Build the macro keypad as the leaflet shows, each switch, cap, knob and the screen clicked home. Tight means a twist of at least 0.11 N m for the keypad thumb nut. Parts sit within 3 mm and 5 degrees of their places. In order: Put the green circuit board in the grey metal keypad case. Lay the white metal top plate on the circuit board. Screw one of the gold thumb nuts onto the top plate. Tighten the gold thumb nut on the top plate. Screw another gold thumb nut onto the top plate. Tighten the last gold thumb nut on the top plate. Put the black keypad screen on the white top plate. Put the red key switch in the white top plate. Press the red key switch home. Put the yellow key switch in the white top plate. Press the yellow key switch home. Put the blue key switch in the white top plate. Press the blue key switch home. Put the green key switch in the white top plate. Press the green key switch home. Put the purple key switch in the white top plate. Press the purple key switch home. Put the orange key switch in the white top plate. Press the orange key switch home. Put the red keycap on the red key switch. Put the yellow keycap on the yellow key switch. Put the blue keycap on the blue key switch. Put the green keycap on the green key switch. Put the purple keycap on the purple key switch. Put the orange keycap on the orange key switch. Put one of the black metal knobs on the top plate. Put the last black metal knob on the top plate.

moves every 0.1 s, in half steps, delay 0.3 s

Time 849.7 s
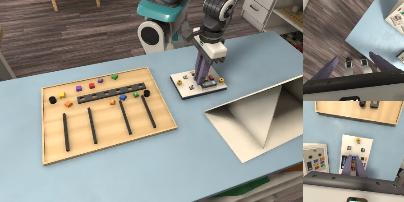C549 R543630389500600499469501595015e581511429 L628580477500600500458500409128e638520551

R500494500
R500494500
hold
hold
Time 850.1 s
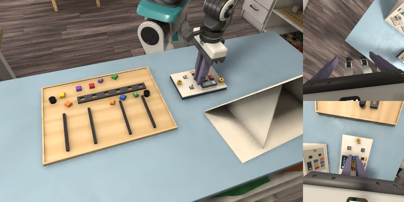C549 R543630389500600500469500595015e581511430 L628579476500600500458500409128e638519551

R500492500500500500510
R500492500500500500507
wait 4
R498490500e496488499
R496470501
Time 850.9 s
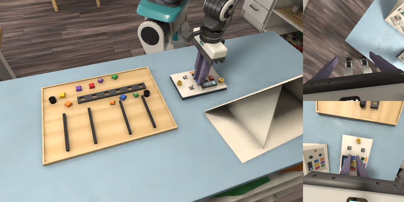C549 R543629389500600499469500595022e581511430 L628579477500600500458500409128e638519551

R487454499500506500500
R474450494500516500500
R456462487500528500500
R441482483502540500500
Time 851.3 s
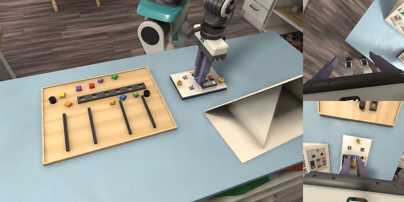C549 R543626389500600500469500595022e580508430 L628579477500600500458500409128e638519551

R432494480502546500500
R427500477500548502500
R425500478500548502500
R425502478500546500500
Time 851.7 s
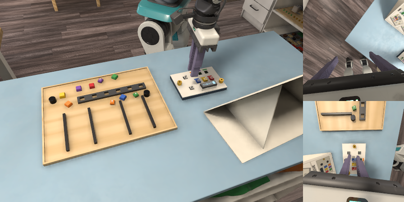C549 R534618387500600500489500599022e577503427 L628579477500600500458500409128e638519551

R425504478498546500500
R425506478498548500500
R425506478500548500500
R427508477500546500500
